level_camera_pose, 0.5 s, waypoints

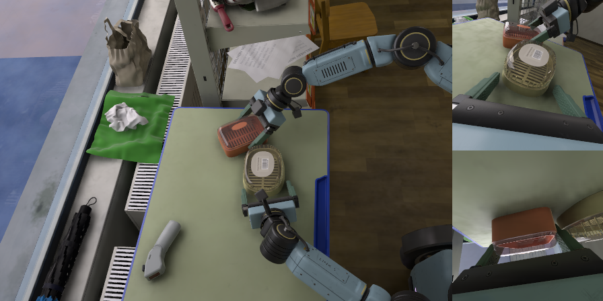R -73 970 751, -69 68 -25, 35 1 -94, 93. L -25 976 560, -11 42 90, 99 -1 12, 110. Camera 994, -11 81 58, 99 14 0
R482742438431568475535501406093 L494744390489542590599499512110

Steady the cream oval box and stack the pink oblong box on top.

R482742438431568476535501406090 L493742397488538592599499513110
